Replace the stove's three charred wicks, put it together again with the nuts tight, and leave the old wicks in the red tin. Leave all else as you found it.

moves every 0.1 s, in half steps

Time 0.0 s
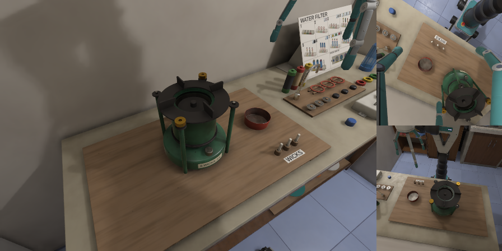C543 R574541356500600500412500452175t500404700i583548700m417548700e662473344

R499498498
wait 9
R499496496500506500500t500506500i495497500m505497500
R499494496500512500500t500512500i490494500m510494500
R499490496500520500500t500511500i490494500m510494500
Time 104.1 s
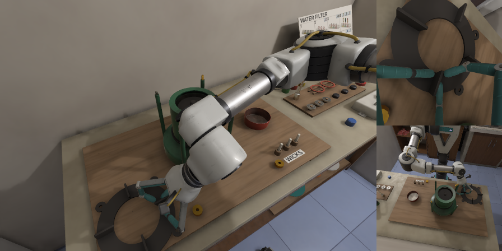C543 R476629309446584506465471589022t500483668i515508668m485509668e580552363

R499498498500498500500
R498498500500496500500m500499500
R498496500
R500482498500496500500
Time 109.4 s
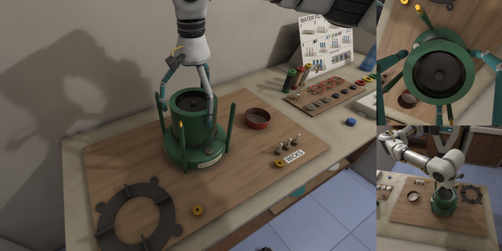C543 R505585361500600500451500587150t500419699i571541699m429541699e593523369

Rt500506501i494497501
Rt500506500i494497500m505497500
Rt500505500i495497500m505497500
Rt500504500i495497500m505497500
Rt500500501i499500500m505497500
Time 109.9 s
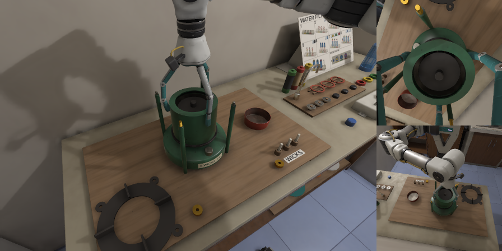C543 R505585361500600500451500587135t500425700i564537699m437536699e593523369

Rt500507501i492495502m508495502
Rt500514501i484490502m515491502
Rt500519500i476486501m522487501
Rm522487501
hold
Rm522487501
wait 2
R500480498500502500500
R500458498500504500500
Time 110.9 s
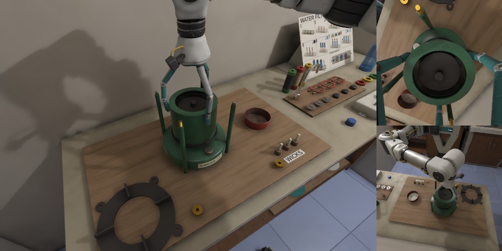C543 R505585361500600500451500587132t500428699i563537700m437536699e593523369

R499422496500506500500
R499394496500506500500
R499374496500506500500
R501368496500506500500
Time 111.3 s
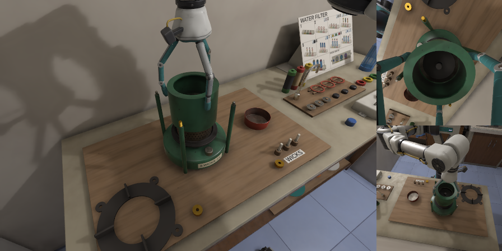C543 R505569361500600500454500589132t500428699i563537700m437536699e592515368

R501366496500506500500e495402470
R505372503500506500500e502392466
R526392529500508500500e520410476
R550420557500506500500e543448494
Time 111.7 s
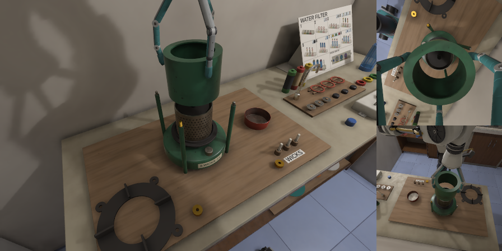C543 R506547362500600500458500591132t500428699i563537700m437536699e593498363

R570456585500506500500e564468507
R580478595500506500500e573482513
R582492596500506500500e570496517
R582496596500506500500e561508519
